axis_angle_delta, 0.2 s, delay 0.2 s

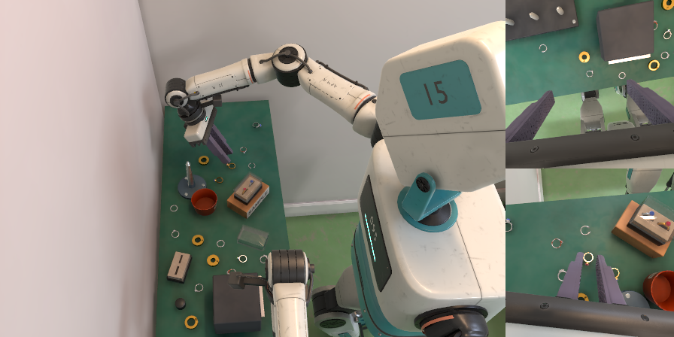R 430 -441 55, -45 11 -89, 23 97 0, 22. L 321 99 182, 0 0 -100, 0 -100 0, 128. Base. Camera 391 417 1145, -3 -59 -80, -100 5 0

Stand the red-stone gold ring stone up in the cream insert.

right position: -0.1 -0.3 -1.2; rotation: -0.01 0.08 -1.00 4.8
left position: 0.0 0.0 0.0
